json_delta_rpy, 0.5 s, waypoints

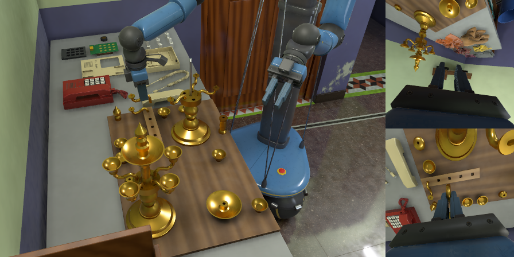R 665 -239 182, -7 5 -100, 65 76 0, 10. L 643 215 337, 87 0 -50, 0 100 0, 26. Base. Camera 1438 486 955, -62 -42 -66, -56 83 0

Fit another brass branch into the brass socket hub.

{"right": {"position": {"x": -0.2, "y": -0.5, "z": 28.9}, "rotation": {"roll": 0.4, "pitch": 0.1, "yaw": 0.0}, "grip": 0.00}, "left": {"position": {"x": 0.1, "y": -0.1, "z": 28.5}}, "base": {"forward": 0.0, "left": 0.3, "turn_left": 0.0}}
